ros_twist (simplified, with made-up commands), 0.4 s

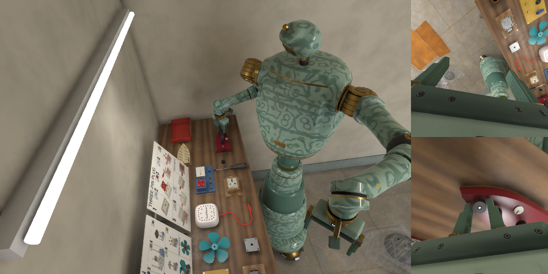R 32 -477 906, -1 -1 -100, 8 100 -1, 29. L 548 364 1314, 0 0 -100, 0 -100 0, 110. Base. Camera 969 378 2037, -50 -54 -68, -66 74 -11

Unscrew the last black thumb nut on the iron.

right_twist: {linear: {x: 0.001, y: 0.001, z: -0.011}, angular: {x: 0.00, y: 0.00, z: 0.09}}
right_gripper: {position: 0.000}
left_twist: {linear: {x: 0.000, y: 0.000, z: 0.000}, angular: {x: 0.00, y: 0.00, z: 0.00}}
left_gripper: {position: 0.110}
cmd_vel: {linear: {x: 0.000, y: 0.000}, angular: {z: 0.000}}
